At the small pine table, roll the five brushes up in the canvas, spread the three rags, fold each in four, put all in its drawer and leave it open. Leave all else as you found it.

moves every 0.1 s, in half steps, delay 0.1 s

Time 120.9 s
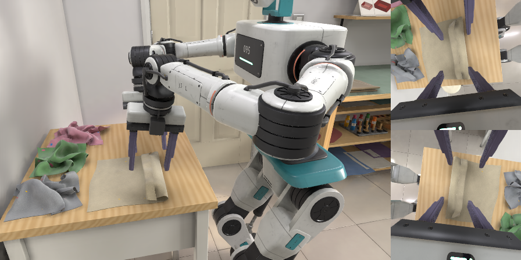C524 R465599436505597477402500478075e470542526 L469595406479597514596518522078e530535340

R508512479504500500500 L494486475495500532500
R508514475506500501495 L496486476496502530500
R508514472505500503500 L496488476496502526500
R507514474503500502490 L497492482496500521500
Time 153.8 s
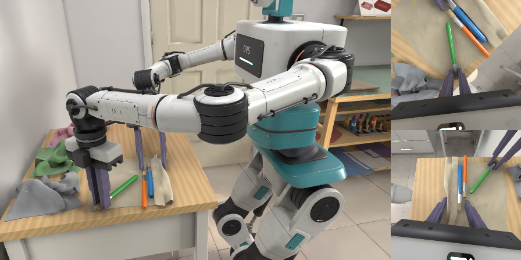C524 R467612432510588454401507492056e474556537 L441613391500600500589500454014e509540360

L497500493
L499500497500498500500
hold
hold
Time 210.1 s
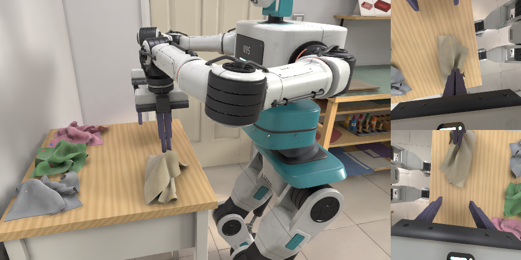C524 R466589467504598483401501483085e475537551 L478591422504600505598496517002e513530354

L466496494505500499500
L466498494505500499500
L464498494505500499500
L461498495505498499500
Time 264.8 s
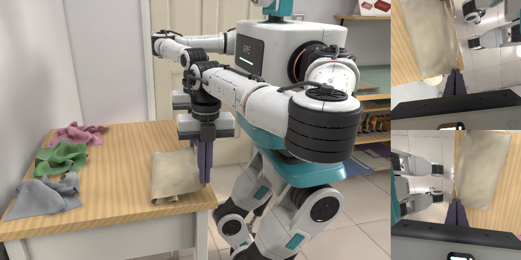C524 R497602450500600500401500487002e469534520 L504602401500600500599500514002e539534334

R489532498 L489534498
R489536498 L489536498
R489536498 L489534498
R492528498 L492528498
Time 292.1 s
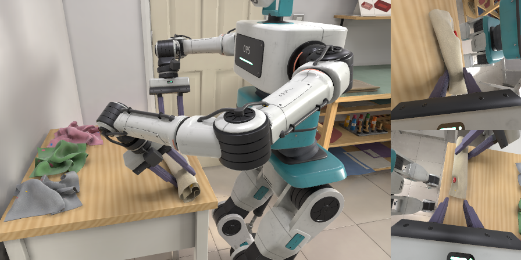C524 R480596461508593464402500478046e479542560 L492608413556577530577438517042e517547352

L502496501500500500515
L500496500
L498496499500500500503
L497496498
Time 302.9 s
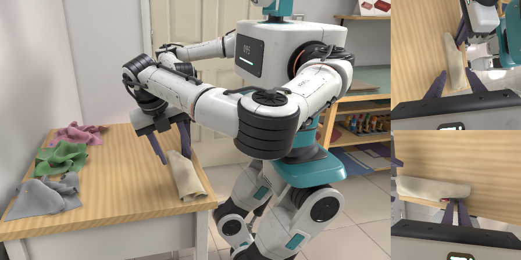C524 R492613449504599483478517596012e472548534 L486593417524592530593469521060e524538344

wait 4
R501504498500500500504
R501504498500500500509
hold
hold
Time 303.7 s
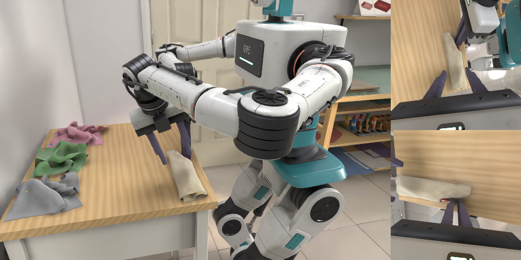C524 R492613449503599483478517596012e472548533 L486593417524592530593469521060e524538344

hold
R500504500501500498504
hold
R501504498500500500505
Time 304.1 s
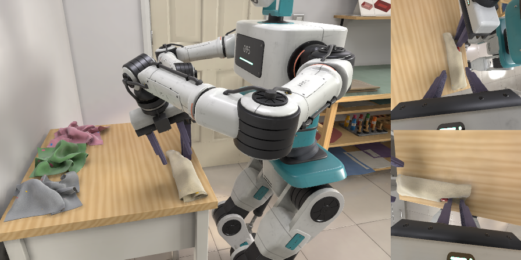C524 R492613449504599483478517596024e471548533 L486593417524592530593469521060e524538344

R500504496
R501504494500500500505
R501502494
R500502496498500499505
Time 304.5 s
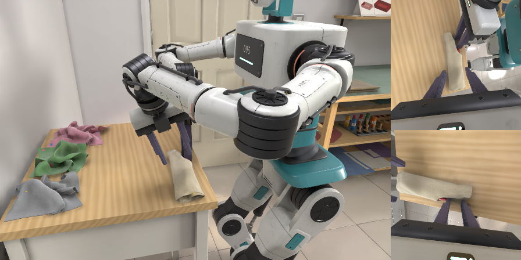C524 R492612448504599484478517596032e471548532 L486593417524592530593469521060e524538344

R500502496
R501502494500500500505
R501502494
R501500494500500500504
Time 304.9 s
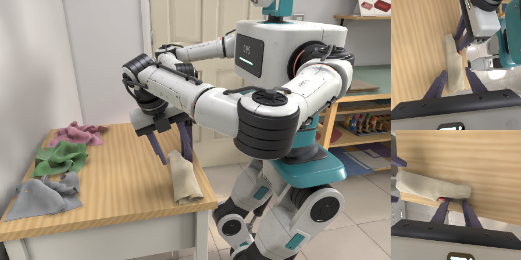C524 R492613447504599484478517596042e471548531 L486593417524592530593469521060e524538344

R501500494
R501498494
R500498496
R500498496
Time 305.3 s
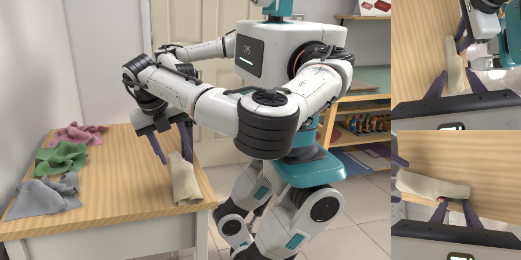C524 R492612446504599483478517596046e471548530 L486593417524592530593469521060e524538344

R500500496
R500500496
hold
hold
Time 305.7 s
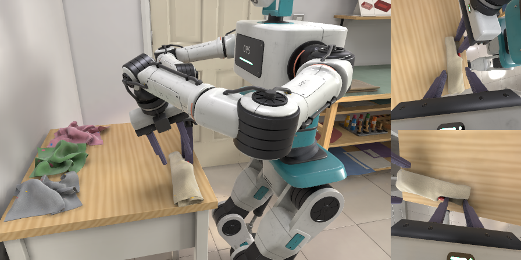C524 R493612445504599483478517596046e471548529 L486593417524592530593469521060e524538344

hold
R500496500500500500497
R499490502500500500490
R499488502500500500490
R499490502500500500490
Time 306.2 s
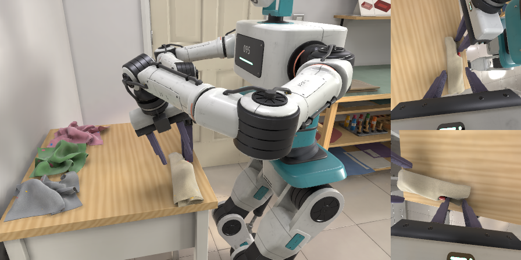C524 R492611445504599483478517596036e471548529 L486593417524592530593469521060e524538344

R499496502500500500493
R500500500502500501482
R499502497
R500502496504500500476
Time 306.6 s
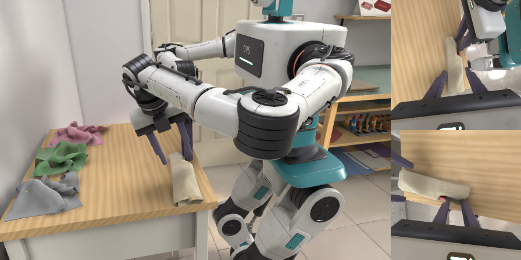C524 R492610445503599484478516596036e471547529 L486593417524592530593469521060e524538344

R500502496
R500502496
R501502494502500501500
R502504489
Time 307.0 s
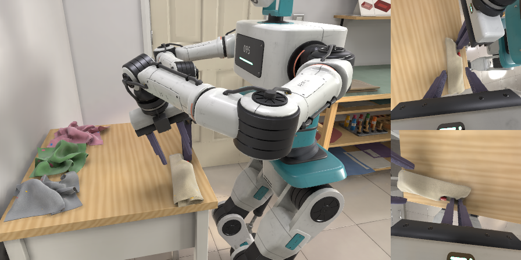C524 R492611444503599486478514596012e471547527 L486593417524592530593469521060e524538344

R503504488
R502504489
R501506494
R501508498
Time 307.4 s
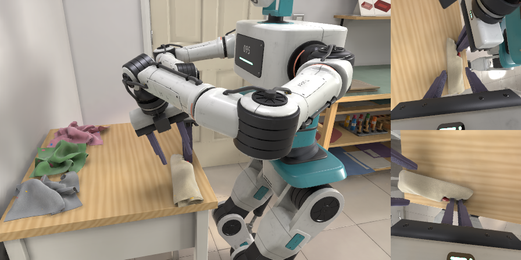C524 R493612442503599487478514597012e471547524 L486593417524592530593469521060e524538344

R500510500
R500512500
R500512500
R500510500
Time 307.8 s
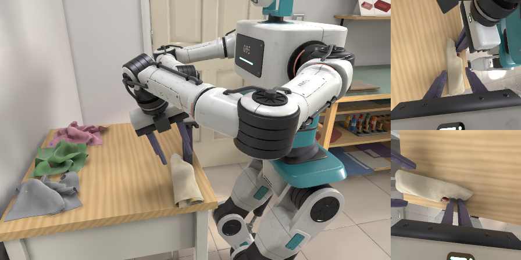C524 R493613442503599486478514596012e471548523 L486593417524592530593469521060e524538344

hold
R500510500501500498504
hold
hold
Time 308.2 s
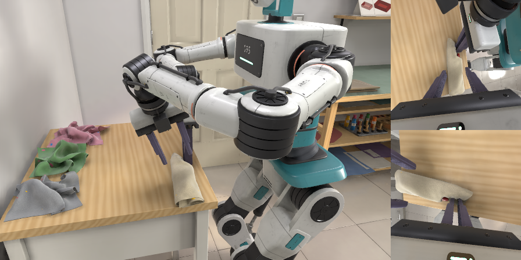C524 R493613442503599487478514596012e471548523 L486593417524592530593469521060e524538344

hold
R501512503500500500505
hold
R501512503501502498505
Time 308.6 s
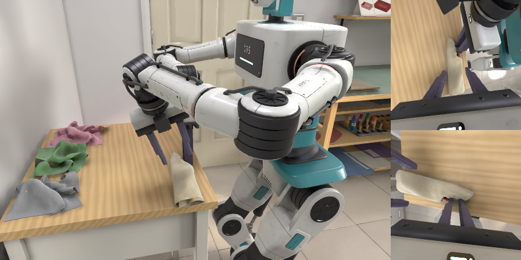C524 R493613441502599486477514596020e471548523 L486593417524592530593469521060e524538344

R500512500
R500512500501500498505
R501512498
R501512498501500498505
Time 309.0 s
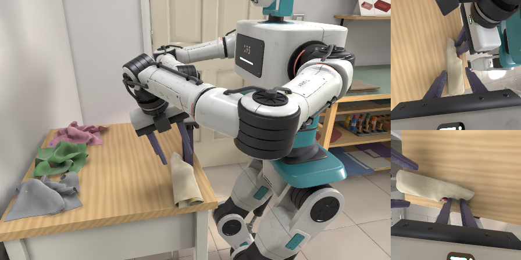C524 R493613441502599486478514596028e471548523 L486593417524592530593469521060e524538344

hold
R501512498501500498506
R502510497
R502510497498500499505
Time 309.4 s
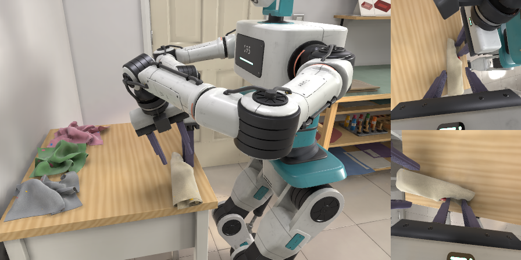C524 R493613440503599487478513597037e471548521 L486593417524592530593469521060e524538344

R502510497498500499500e500500500
R502510497499502497506e500500500
R501510494
R503510495498500499500
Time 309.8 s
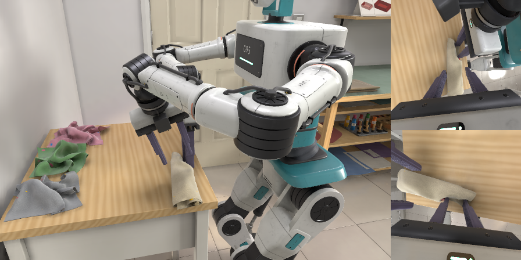C524 R493613439503599487478513597044e471547520 L486593417524592530593469521060e524538344

R503510495
R503510495
R503510495
hold
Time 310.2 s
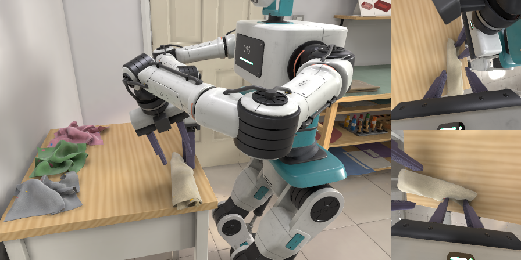C524 R494613438502599487478513597046e471547519 L486593417524592530593469521060e524538344

R502510497
hold
hold
hold
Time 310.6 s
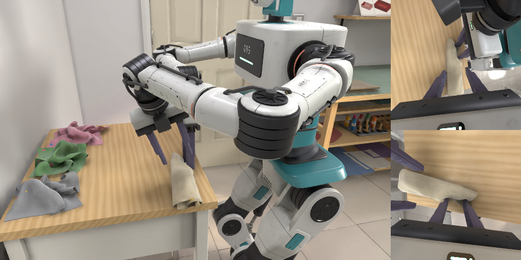C524 R494613438502599487478513597046e471547519 L486593417524592530593469521060e524538344

hold
hold
R501510498499500497505
hold
